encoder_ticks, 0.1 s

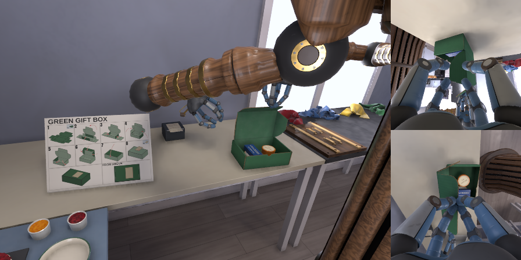R joints 44 83 -88 120 85 -95 -52, 576 -127 296, 0 0 -100, -62 79 0, 9, tips 0 -13 179, 13 1 179, 1 16 181, -9 1 178. L joints 45 69 -90 77 120 -86 -138, 662 131 199, -40 -65 -64, 84 1 -54, 50, tips 0 35 179, 35 0 179, 0 -34 179, -34 0 179. Torso joints 396. Base. Camera -253 597 632, 84 -32 -44, -34 -94 4
2545,2997,1052,3414,3017,965,1455,9,0,-13,179,13,1,179,1,16,181,-9,1,178,2555,2835,1020,2919,3413,1073,474,50,0,35,179,35,0,179,0,-34,179,-34,0,179,396,0,0,2048

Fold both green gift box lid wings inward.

2554,2980,1014,3448,2952,984,1481,0,0,-12,179,11,0,179,0,11,178,-17,-3,182,2556,2835,1019,2922,3412,1073,475,50,0,35,179,34,0,179,0,-35,179,-35,0,179,397,0,0,2048
